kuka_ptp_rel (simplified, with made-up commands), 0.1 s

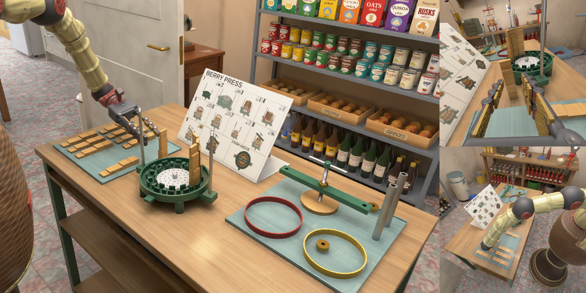R joints -53 81 7 61 -57 88 -19, 559 326 105, 40 -86 -30, -91 -38 -13, 41. Torso joints 393. Base. Camera 314 -772 678, 37 79 -48, 91 -40 4

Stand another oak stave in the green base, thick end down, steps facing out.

PTP_REL {A1 1.34, A2 -3.10, A3 0.10, A4 1.46, A5 4.22, A6 -2.47, A7 2.87}
GRIP(24.3)
